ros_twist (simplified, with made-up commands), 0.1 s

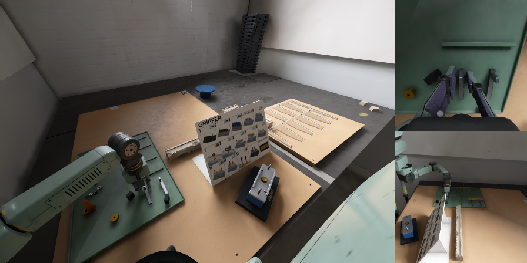R 609 -8 36, 0 -1 -100, 3 -100 1, 23. Base. Camera 230 -45 576, 67 -41 -62, -52 -86 0

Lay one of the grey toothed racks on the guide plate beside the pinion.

twist: {linear: {x: 0.000, y: 0.000, z: 0.000}, angular: {x: 0.00, y: 0.00, z: 0.00}}
gripper: {position: 0.000}
cmd_vel: {linear: {x: 0.000, y: 0.000}, angular: {z: 0.00}}
